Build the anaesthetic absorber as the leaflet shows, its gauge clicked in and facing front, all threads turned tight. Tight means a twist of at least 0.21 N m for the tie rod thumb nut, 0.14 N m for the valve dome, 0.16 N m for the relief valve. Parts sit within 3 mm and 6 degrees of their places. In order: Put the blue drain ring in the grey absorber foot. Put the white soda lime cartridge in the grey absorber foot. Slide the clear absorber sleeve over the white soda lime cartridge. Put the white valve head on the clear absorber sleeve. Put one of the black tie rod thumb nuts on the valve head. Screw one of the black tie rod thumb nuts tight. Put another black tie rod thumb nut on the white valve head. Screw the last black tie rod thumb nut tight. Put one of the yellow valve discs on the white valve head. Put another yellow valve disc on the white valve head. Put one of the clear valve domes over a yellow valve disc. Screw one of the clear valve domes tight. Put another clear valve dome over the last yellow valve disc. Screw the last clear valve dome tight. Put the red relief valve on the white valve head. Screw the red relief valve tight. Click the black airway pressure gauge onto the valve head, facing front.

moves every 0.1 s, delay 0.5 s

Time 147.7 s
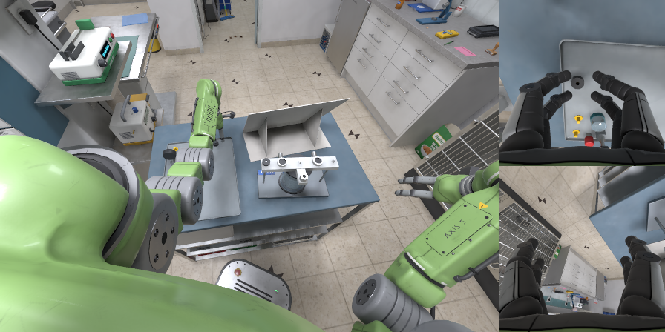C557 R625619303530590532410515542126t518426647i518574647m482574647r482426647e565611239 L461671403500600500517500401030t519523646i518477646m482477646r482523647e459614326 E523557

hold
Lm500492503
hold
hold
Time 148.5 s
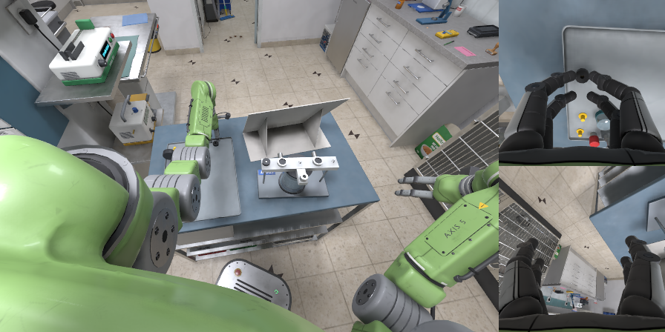C557 R625619303530590532410515542126t518426647i518574647m482574647r482426647e565611239 L456673404500600501516500401019t519518646i518483647m482483646r482517646e457614326 E523557

L500513498
L500516498499500500500
L500515499
L500512499
L500509498
L500506499
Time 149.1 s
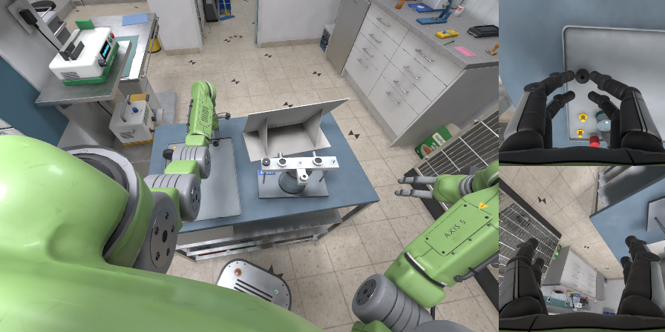C557 R625619303530590532410515542126t518426647i518574647m482574647r482426647e565611239 L456675404500600501516501401021t519518646i518482647m482481647r482518647e457614326 E523557

L500504499
L500502499
hold
hold
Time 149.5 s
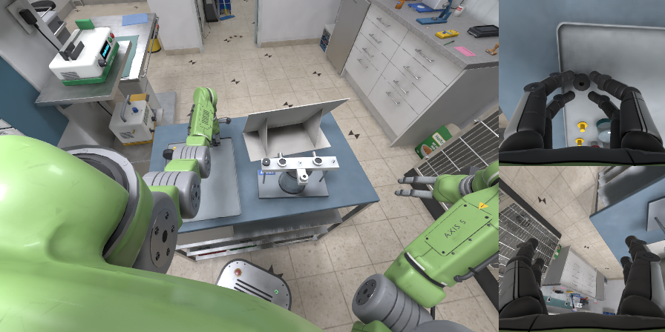C557 R625619303530590532410515542126t518426647i518574647m482574647r482426647e565611239 L457681403500600499516499401021t519518646i518482647m482481647r482518647e457614326 E523557

Lt500498500i500503500m500502500r500498500
Lt500496500i500505500m500505500r500495500
Lt500496500i500505500
Lt500496500i500506500m500505500r500495500
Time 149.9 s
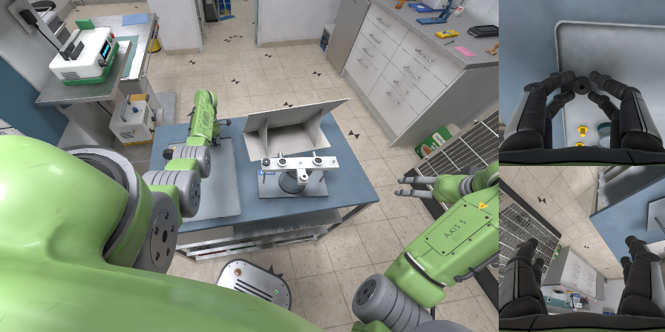C557 R625619303530590532410515542126t518426647i518574647m482574647r482426647e565611239 L456684404500600500516499401021t519518646i518482647m482481647r482518647e457614327 E523557

Lt500496500m500505500r500496500
Lt500498500i500504499m500504499r500496499
Lt500496498i500507497m500507497r500493497
hold
Lt500496499i500506498m500506498r500494498
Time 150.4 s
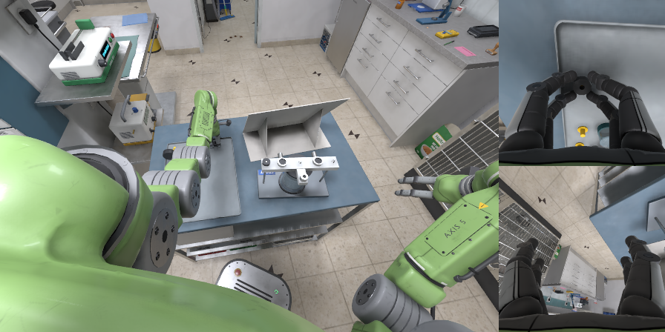C557 R625619303530590532410515542126t518426647i518574647m482574647r482426647e565611239 L456684404500600500516500401014t519515646i518485647m482485647r482515647e457614327 E523557

hold
Lm500504499
hold
hold
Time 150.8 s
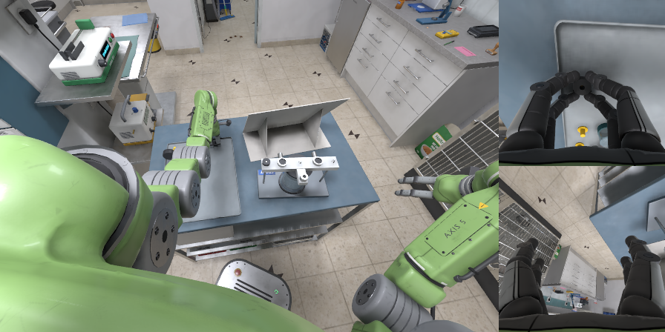C557 R625619303530590532410515542126t518426647i518574647m482574647r482426647e565611239 L456684404500600500516500401006t519512646i518490646m482490646r482511646e457614327 E523557

L501486497m500505498
L503473493
L509465483501502500500
L516464471500504500500
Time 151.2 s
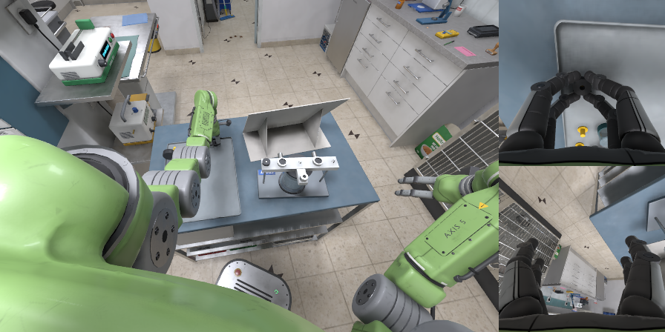C557 R625619303530590532410515542126t518426647i518574647m482574647r482426647e565611239 L456684404500600500516500401005t519511646i518490646m482491646r482510646e457614327 E523557

L522464460500505500500
L525466455500505500500
L530469454500505500500
L533470457500506500500
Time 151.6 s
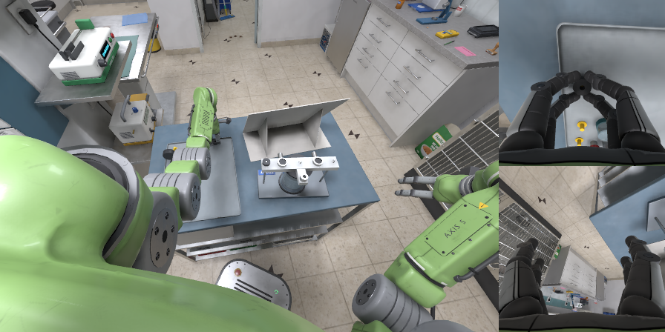C557 R625619303530590532410515542126t518426647i518574647m482574647r482426647e565611239 L457679402500600500516500401004t519511646i518490646m482490646r482510646e458615325 E523557

L536470460500507500500
L540469464500507500500
L544468469500507499500
L547468474499508499500
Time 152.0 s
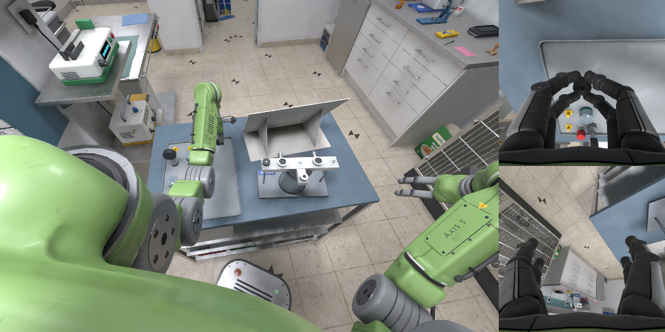C557 R625619303530590532410515542126t518426647i518574647m482574647r482426647e565611239 L465664388500600502509502400004t519511646i518491646m482490646r482510646e461623313 E523557

L549470479499508500500
L552472482499508500500
L554477485499508499500
L556480486499507499500
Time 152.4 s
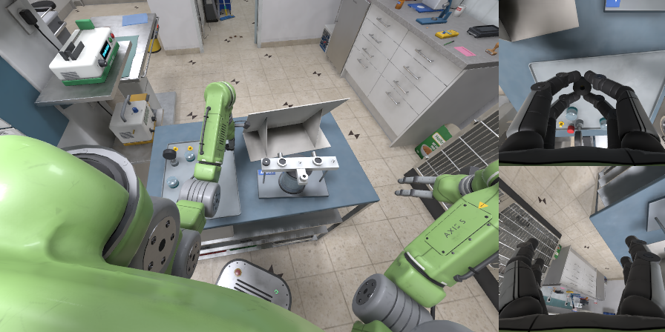C557 R625619303530590532410515542126t518426647i518574647m482574647r482426647e565611240 L479652372500600504500504400004t519511646i518491646m482490646r482510646e466620300 E523557

L557485486499507499500
L558489487499507500500
L559493488499507500500
L559495489499507500500
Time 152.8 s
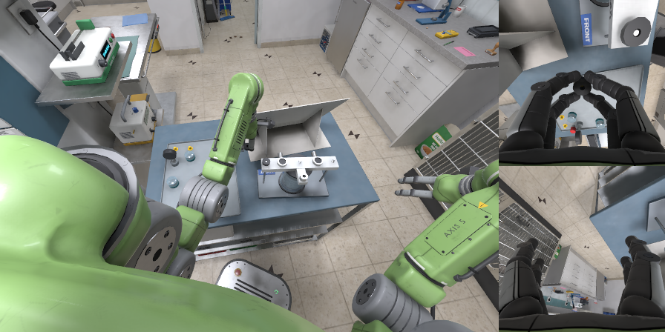C557 R625619304530590532410515542126t518426647i518574647m482574647r482426647e565611240 L500639363500600504489504401004t519511646i518491646m482490646r482510646e472607296 E523557

L559498490499506499500
L559500491499505499500
L556502491500505499500
L551502492500504499500
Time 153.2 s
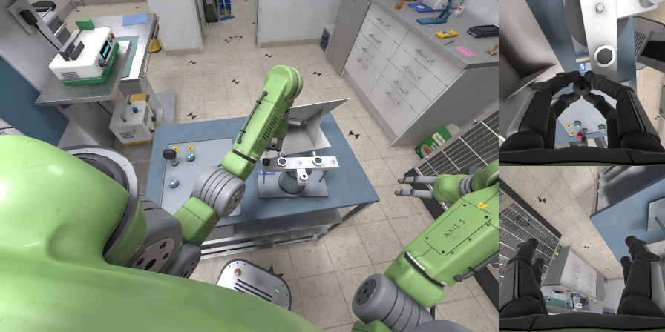C557 R625619303530590532410515542126t518426647i518574647m482574647r482426647e565611240 L524633358500600502479502402004t519511646i518491646m482490646r482510646e483600298 E523557

L543503493500503499500
L534503495500502499500
L524504496
L515504497
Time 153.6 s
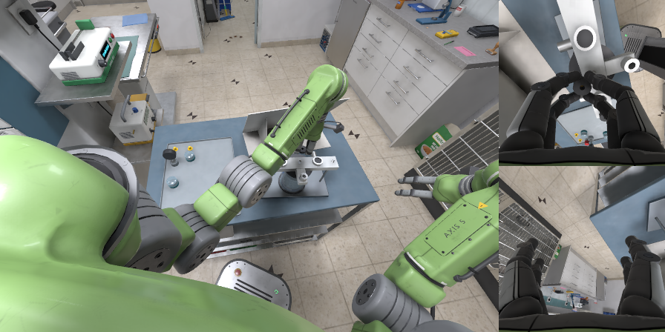C557 R625619303530590532410515542126t518426647i518574647m482574647r482426647e564611240 L549632354499600500470500405004t519511646i518491646m482490646r482510646e498597303 E523557

L506502499
L500500500
Le494481496
Le494481496
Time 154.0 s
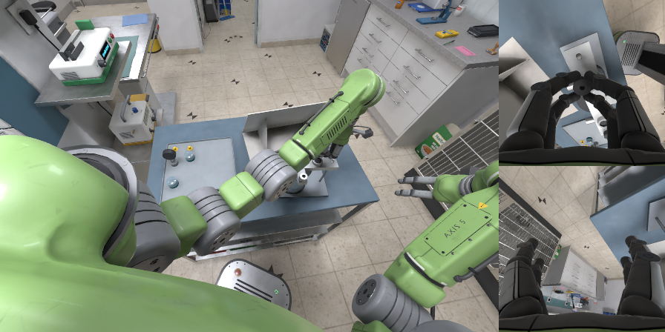C557 R625619303530590532410515542126t518426647i518574647m482574647r482426647e564611240 L568634351499600499465499406004t519511646i518491646m482490646r482510646e512595305 E523557

hold
hold
hold
L497499500
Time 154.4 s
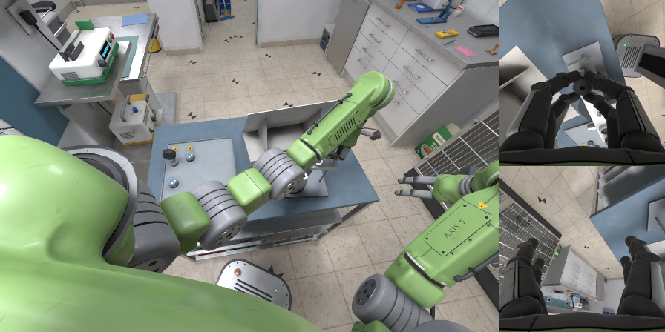C557 R625619303530590532410515542126t518426647i518574647m482574647r482426647e564611240 L573635350500600500465499406004t519511646i518491646m482490646r482510646e515595306 E523557

hold
hold
Le495480496
Le495480496
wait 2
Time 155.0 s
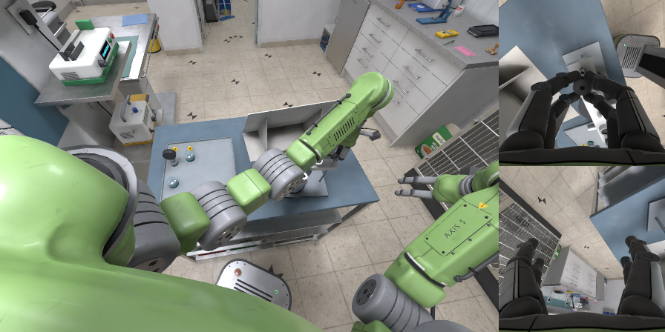C557 R625619303530590532410515542126t518426647i518574647m482574647r482426647e564611240 L573635350500600500465500406004t519511646i518491646m482490646r482510646e514596306 E523557

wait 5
L499500499
L501500498
L502500497t499496498m500504499
L503499497
L503500498
L502501498
L502501498
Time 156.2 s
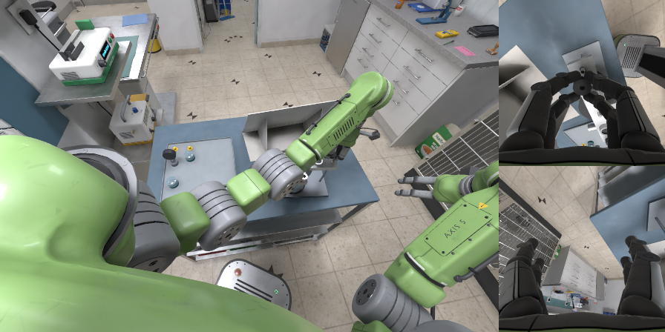C557 R625619303530590532410515542126t518426647i518574647m482574647r482426647e564611240 L573635350500600500465500406004t519511646i518491646m482490646r482510646e514596306 E523557

L502502497
L501502498
L500503498
L500503499501501499500
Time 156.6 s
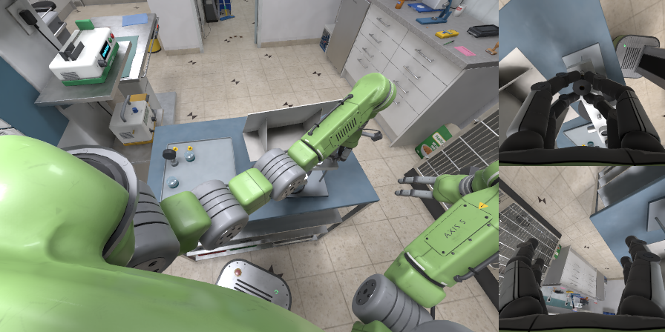C557 R625619303530590532410515542126t518426647i518574647m482574647r482426647e564611240 L575636350500600499465499406004t518510646i518490646m482490646r482510646e516595306 E523557

L499503499
L498503499500500500500
L498503499
L498503499
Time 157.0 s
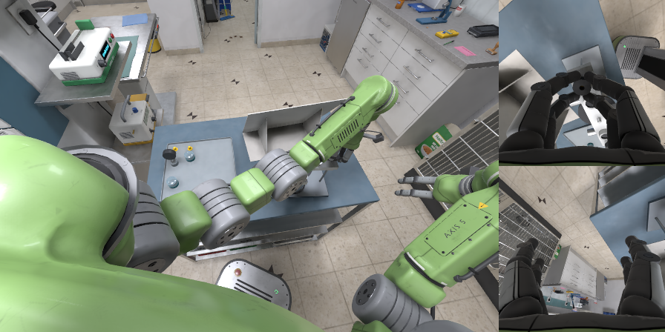C557 R625619303530590532410515542126t518426647i518574647m482574647r482426647e564611240 L576637349500600499465499406004t518510646i518490646m482490646r482510646e516596305 E523557

L498503499
L498503499
L498502500
hold
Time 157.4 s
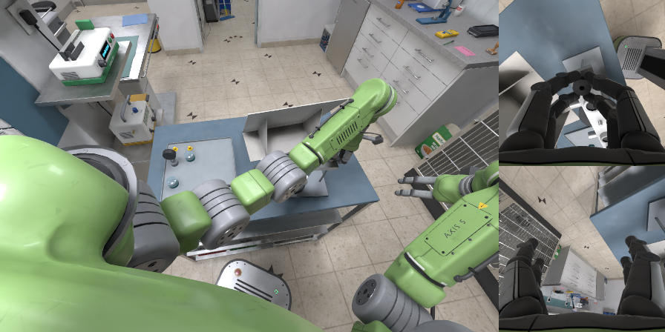C557 R625619303530590532410515542126t518426647i518574647m482574647r482426647e564611240 L577638349500600500465500406004t518510646i518490646m482490646r482510646e516597305 E523557

L498501500
hold
hold
hold
